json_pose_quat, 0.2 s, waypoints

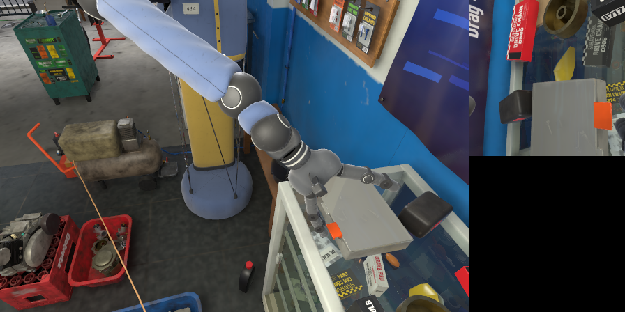R 1085 233 159, 33 69 -65, -3 -68 -73, 152, tips 0 -92 177, 15 90 178, -15 91 178. Camera 1396 -84 655, -72 12 -68, 17 98 -1
{"arm": {"position": [1.085, 0.233, 0.159], "rotation": [0.393, -0.904, 0.081, -0.146], "gripper": 0.152, "thumb": [0.000, -0.092, 0.177], "index": [0.015, 0.090, 0.178], "middle": [-0.015, 0.091, 0.178]}}

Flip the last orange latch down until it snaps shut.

{"arm": {"position": [1.086, 0.246, 0.150], "middle": [-0.015, 0.090, 0.178]}}
